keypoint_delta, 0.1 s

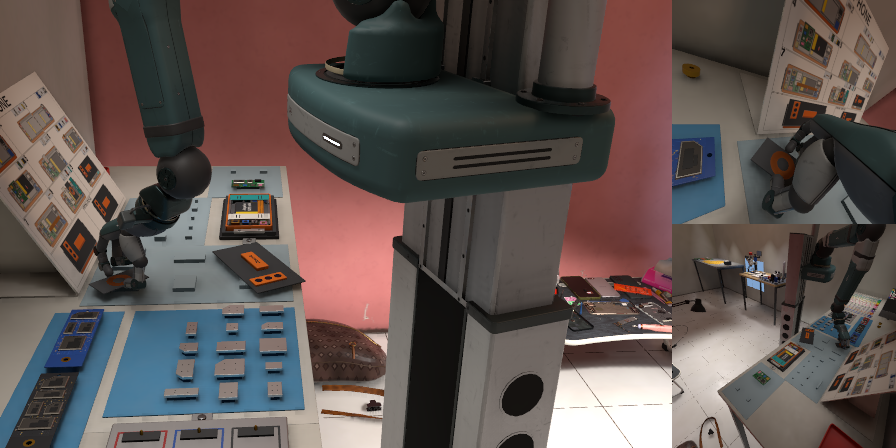R -323 517 995, -12 99 -11, -75 -2 66, 24, tips 16 20 107, 16 73 108, 6 45 63. Base. Camera 527, 1 38 93, 100 -3 0

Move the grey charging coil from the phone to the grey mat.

R500506499486500508510501488t500509497i501491496m500500500 B500500500
